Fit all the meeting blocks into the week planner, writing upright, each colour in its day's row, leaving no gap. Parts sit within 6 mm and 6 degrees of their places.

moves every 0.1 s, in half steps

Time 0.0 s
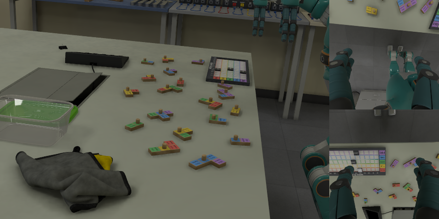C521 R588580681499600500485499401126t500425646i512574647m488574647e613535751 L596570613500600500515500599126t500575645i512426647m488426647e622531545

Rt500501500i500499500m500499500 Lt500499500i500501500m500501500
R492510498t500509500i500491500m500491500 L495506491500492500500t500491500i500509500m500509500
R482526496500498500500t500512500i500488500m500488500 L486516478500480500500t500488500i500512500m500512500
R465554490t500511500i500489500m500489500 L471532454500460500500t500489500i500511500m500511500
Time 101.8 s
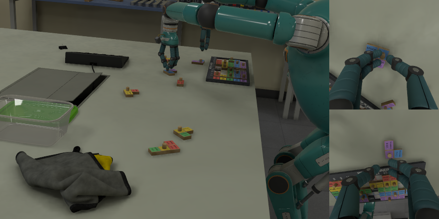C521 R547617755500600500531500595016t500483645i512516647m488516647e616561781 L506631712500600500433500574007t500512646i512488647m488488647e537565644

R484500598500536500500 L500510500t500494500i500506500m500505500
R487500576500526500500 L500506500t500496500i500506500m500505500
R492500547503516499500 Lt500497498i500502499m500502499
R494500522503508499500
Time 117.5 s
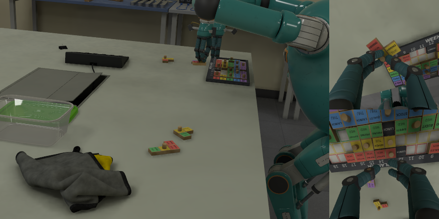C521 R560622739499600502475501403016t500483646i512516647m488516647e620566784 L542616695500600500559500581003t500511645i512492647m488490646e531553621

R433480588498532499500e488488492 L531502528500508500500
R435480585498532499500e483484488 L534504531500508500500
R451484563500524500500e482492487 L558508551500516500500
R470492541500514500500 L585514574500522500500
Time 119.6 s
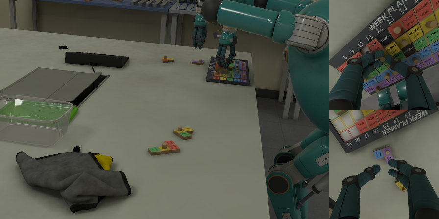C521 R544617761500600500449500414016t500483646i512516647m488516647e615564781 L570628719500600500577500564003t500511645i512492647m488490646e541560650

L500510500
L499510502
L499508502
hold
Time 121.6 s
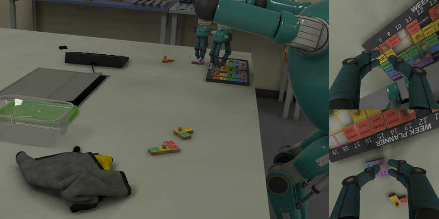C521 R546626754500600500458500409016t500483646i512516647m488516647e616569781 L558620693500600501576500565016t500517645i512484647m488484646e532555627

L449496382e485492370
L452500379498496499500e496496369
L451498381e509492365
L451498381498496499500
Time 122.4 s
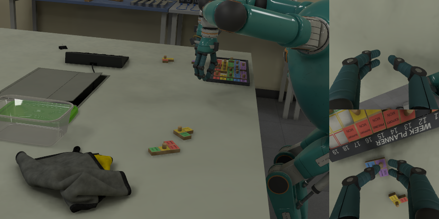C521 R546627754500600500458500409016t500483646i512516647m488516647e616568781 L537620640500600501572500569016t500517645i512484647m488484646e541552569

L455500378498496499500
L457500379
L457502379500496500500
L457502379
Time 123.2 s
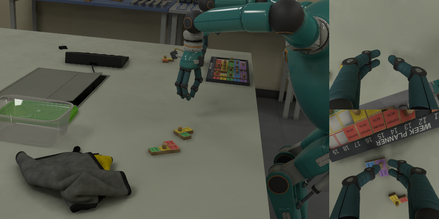C521 R546627754500600500458500409016t500483646i512516647m488516647e616568781 L517620587500600500568500573016t500517645i512484647m488484646e573546540

L461502379
L462504377498498499500
L459504378500496500500
L462504377
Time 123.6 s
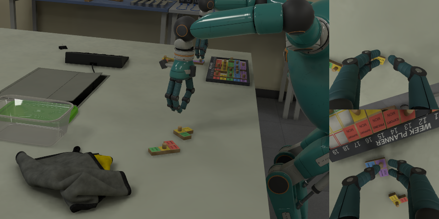C521 R546627754500600500458500409016t500483646i512516647m488516647e616568781 L510621563500600501566499575016t500517645i512484647m488484646e578545538

L464506378498498499500e493508501
L464506378497498501500e480514504
L462508377499496502500
L465508380
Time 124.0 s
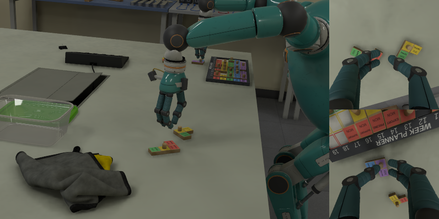C521 R546627754500600500458500409016t500483646i512516647m488516647e616569781 L500623532500600501564499577016t500517645i512484647m488484646e574547539

L474508409
L483510442497498501500
L490518473
L497524492
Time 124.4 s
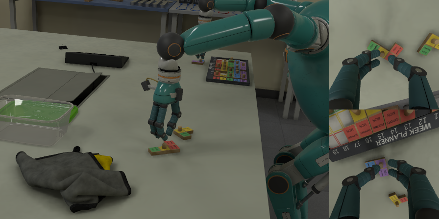C521 R546627754500600500458500409016t500483646i512516647m488516647e616568781 L497626521500600500564500577016t500517645i512484647m488484646e567550542

hold
L500504500
hold
hold
R499500513 L503506497
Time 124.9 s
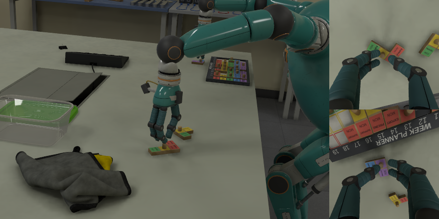C521 R546627754500600500458500409016t500483646i512516647m488516647e616568781 L497627521500600500564500577016t500517645i512484647m488484646e567550542

R501502522 L504510495t500496500i500504500m500504500
R501504518 L502516496t500495500i500505500m500505500
R499508506 L501520498t500495500i500505500
R498512499 L501518498t500495500i500505500m500505500
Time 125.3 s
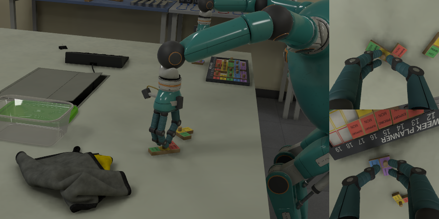C521 R546628758500600500458500409016t500483646i512516647m488516647e617569782 L498631520500600500564500577007t500512645i512488647m488488646e566551542

R501512498t500505500i500496500m500496500 L500512500t500495500i500505500m500505500
R502512501i500495500m500495500 L500506500t500495500i500506500m500505500
R500512500t500505500i500495500m500495500 Lt500499499i500501499m500501499
R500512500t500506500i500495500m500495500 Lt500499499i500501499
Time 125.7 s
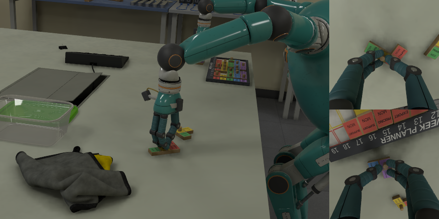C521 R546630757500600500458500409007t500488646i512512647m488512647e616570782 L498632520500600500564500577002t500510646i512491647m488491647e566551543

R500510500t500505500i500495500m500495500
R500506500t500506500i500495500m500495500 Lt500498499i500502499m500501500
Rt500502499i500498499m500498499 L500496500
Ri500499499 L500474500
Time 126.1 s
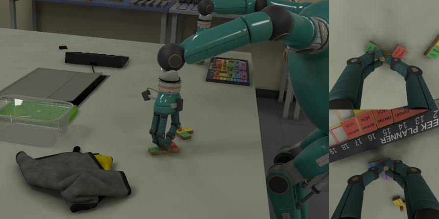C521 R546631757500600500458500409002t500491646i512509647m488509647e616571782 L498631520500600500564500577002t500510645i512491647m488490647e566551543

L500448500
L500432500
R500496500 L500426500
R500478500 L500424500
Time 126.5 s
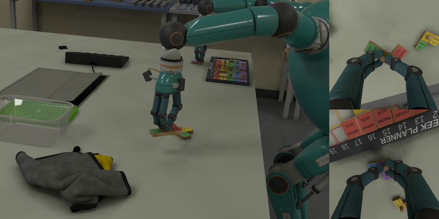C521 R546631757500600500458500409002t500490646i512510647m488510647e616571782 L498618520500600500564501577002t500510645i512491647m488490647e569549541

R502460501502498501500 L499430502
R515458505502486501500 L500456500
R535464510500468500500
R563470516498442499500e558476531
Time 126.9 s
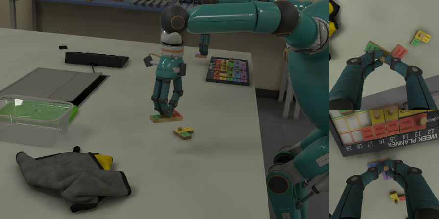C521 R552622759500600500474500403002t500490646i512510647m488510647e620567784 L498608520500600500564500577002t500510645i512491647m488490647e570548541

R588474523498420499500e582470538
R598478525500412500500e595476537 L502500501e501504498
R601484524500410500500e598480532
R601492524498408499500e597480523
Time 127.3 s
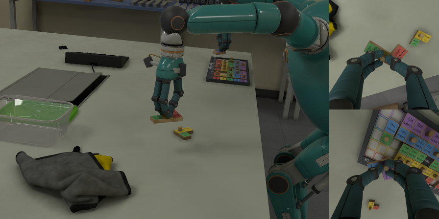C521 R574618764499600500539501408002t500490646i512510647m488510647e640562792 L498608520500600500564500577002t500510645i512491647m488490647e570548541

R598490525498408499500
R599500523498408499500
R595506524500412500500
R573512518501434498500
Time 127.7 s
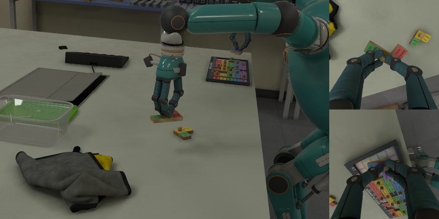C521 R595619769499600500587501451002t500490646i512510647m488510647e663556794 L498608520500600500564500577002t500510645i512491647m488490647e570548541

R545520512499458497500
R520534505498478499500
R505540503
R500526500
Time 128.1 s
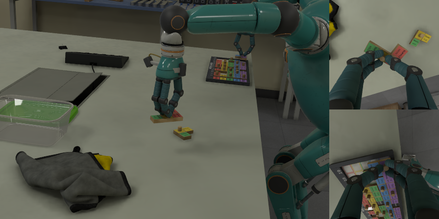C521 R599625770500600500593500464002t500490646i512510647m488510647e669555793 L498608520500600500564500577002t500510645i512491647m488490647e570548541

R500508500
hold
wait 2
R499500502503498499500
R499500502503498497500
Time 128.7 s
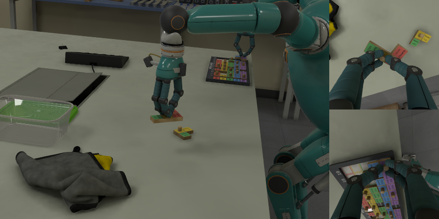C521 R599626770500600500594500465002t500490646i512510647m488510647e668555794 L498608520500600500564500577002t500510645i512491647m488490647e570548541

hold
R499502502
R500506500
R500508500
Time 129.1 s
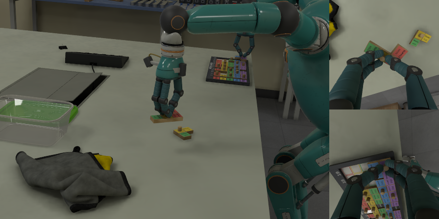C521 R599626770501600501594499465002t500490646i512510647m488510647e668556794 L498608520500600500564500577002t500510645i512491647m488490647e570548541

R500510500
R500510500
R500510500
R499510497
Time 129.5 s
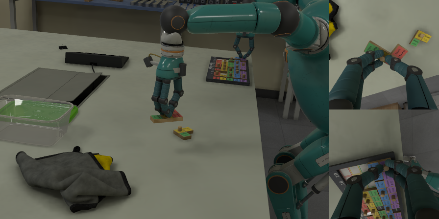C521 R599628771501600501594500465002t500491646i512510647m488509646e667557794 L498608520500600500564500577002t500510645i512491647m488490647e570548541

R500500500
R502498501
hold
hold
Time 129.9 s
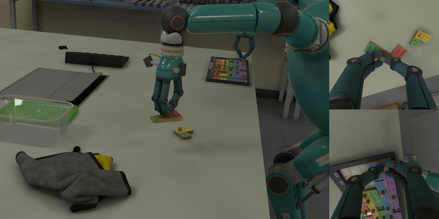C521 R599628771501600501594499465002t500491645i512510647m488510646e667557794 L498608520500600500564500577002t500510645i512491647m488490647e570548541

hold
hold
hold
R500498500
R500496500
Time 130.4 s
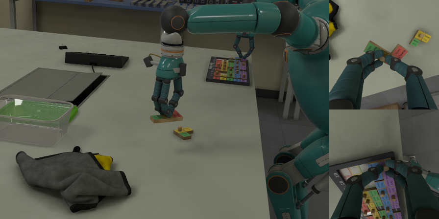C521 R599628771501600501594499465002t500491645i512510647m488510646e667557794 L498608520500600500564500577002t500510645i512491647m488490647e570548541

hold
R500500500500498500500
R500504500
R500506500
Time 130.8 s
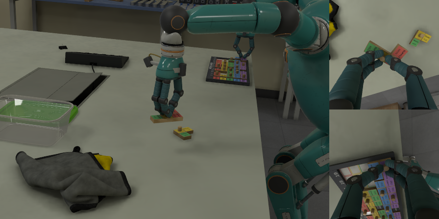C521 R599628771501600501594499466002t500491645i512510647m488510646e667557794 L498608520500600500564500577002t500510645i512491647m488490647e570548541

hold
R500504500
R499508497
R500500500
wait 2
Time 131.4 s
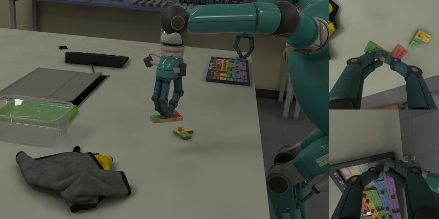C521 R599628771501600501594499466002t500491645i512510647m488510646e667557794 L498608520500600500564500577002t500510645i512491647m488490647e570548541

hold
hold
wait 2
R500498500
hold
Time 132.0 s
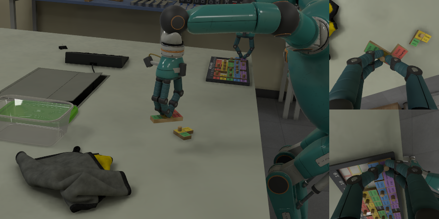C521 R599628771501600501594499466002t500491645i512510647m488510646e667557794 L498608520500600500564500577002t500510645i512491647m488490647e570548541

R500498500
R499498502
R497502501
R497504501
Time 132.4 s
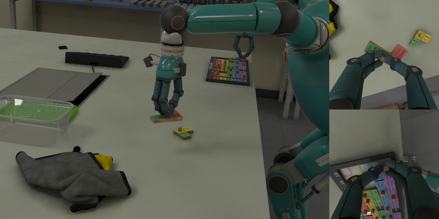C521 R598628771501600501594499466002t500491645i512510647m488510646e667557794 L498608520500600500564500577002t500510645i512491647m488490647e570548541

R500504500
hold
R501508498
R501512498
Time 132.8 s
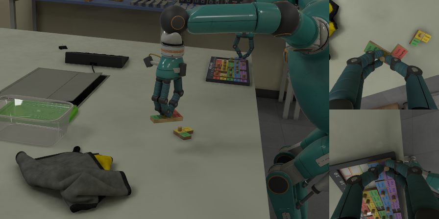C521 R598628771501600501594500466002t500491645i512510646m488510647e667557794 L498608520500600500564500577002t500510645i512491647m488490647e570548541

R502500501
hold
hold
R500500500
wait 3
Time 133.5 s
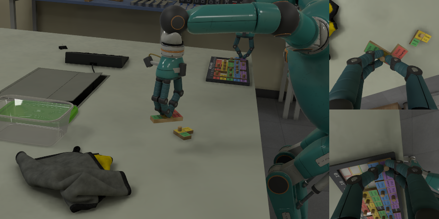C521 R598628771501600501594499466002t500491645i512510647m488510646e667557794 L498608520500600500564500577002t500510645i512491647m488490647e570548541

R500498500
hold
R501498498
R502500496
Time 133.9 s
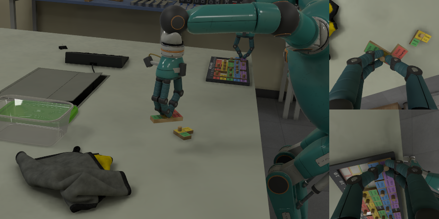C521 R598628770501600501594499466002t500491645i512510647m488510646e667557794 L498608520500600500564500577002t500510645i512491647m488490647e570548541

R501502498
R500504500
hold
R500504500
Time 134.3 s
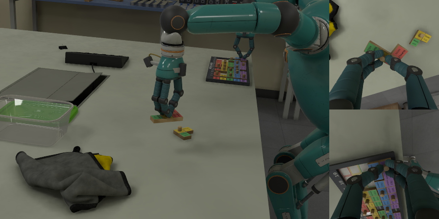C521 R598628770501600501594499466002t500491645i512510647m488510646e667557794 L498608520500600500564500577002t500510645i512491647m488490647e570548541

R500508500
R500500500
hold
hold
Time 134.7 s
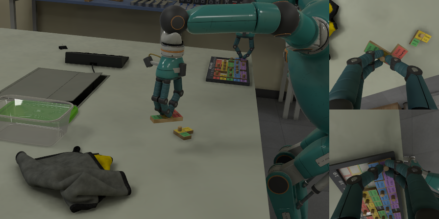C521 R598628770501600501594499466002t500490646i512510647m488509646e667557794 L498608520500600500564500577002t500510645i512491647m488490647e570548541

hold
hold
hold
R502500501
R499500502500502500500
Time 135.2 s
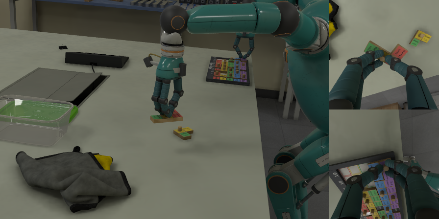C521 R599628770501600501594499466002t500490646i512510647m488509646e667557794 L498608520500600500564500577002t500510645i512491647m488490647e570548541

R496500505500504500500
R496502505500504500500
R498504504
R502506501
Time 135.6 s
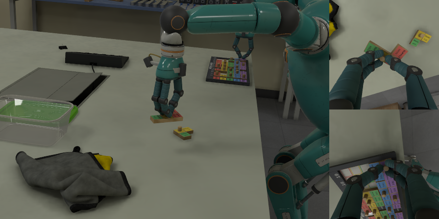C521 R598629771501600501593499464002t500490646i512510647m488510646e667557794 L498608520500600500564500577002t500510645i512491647m488490647e570548541

R500500500
R501500503
hold
hold
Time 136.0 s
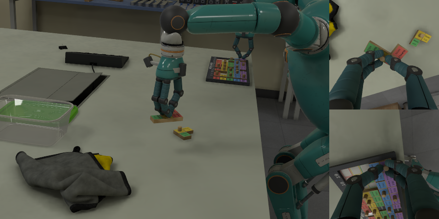C521 R598629771501600501593499463002t500490646i512510647m488509646e667557794 L498608520500600500564500577002t500510645i512491647m488490647e570548541

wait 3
R500500504
R500500509
R500502509
R500500500500500500500t500502499
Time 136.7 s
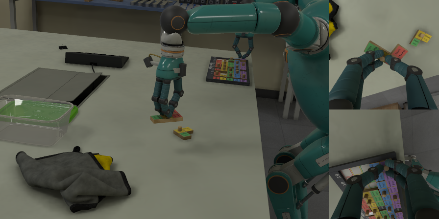C521 R598628771501600500593499463002t500491646i512510647m488510646e667557794 L498608520500600500564500577002t500510645i512491647m488490647e570548541

hold
hold
hold
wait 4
R497500501
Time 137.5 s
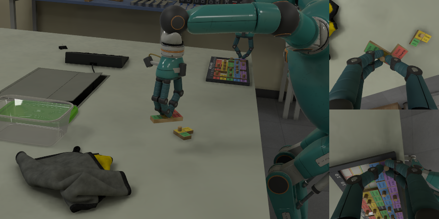C521 R598628771501600500593499463002t500491645i512510647m488510646e667557794 L498608520500600500564500577002t500510645i512491647m488490647e570548541

R498502499
R500504500
R501504498
R503504499
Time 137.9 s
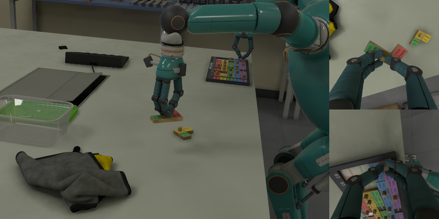C521 R598629771501600500593499463002t500491645i512510647m488510646e666557794 L498608520500600500564500577002t500510645i512491647m488490647e570548541

R503506499
hold
R500502500
hold
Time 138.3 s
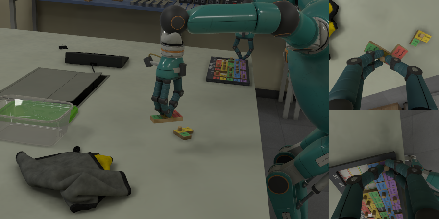C521 R598630771501600500593499464002t500491645i512510647m488510646e667558794 L498608520500600500564500577002t500510645i512491647m488490647e570548541

hold
Rt500501500m500499500
R500502500t500497500i500502500m500502500
Rt500493500i500505500m500505500
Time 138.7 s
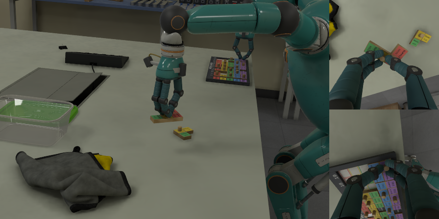C521 R598630770501600500593499464002t500491645i512510647m488510647e667558794 L498608520500600500564500577002t500510645i512491647m488490647e570548541

R502502501t500492500i500506500m500506500
Rt500493500i500506500m500506500
R500500500t500495500i500503500
Rm500501500
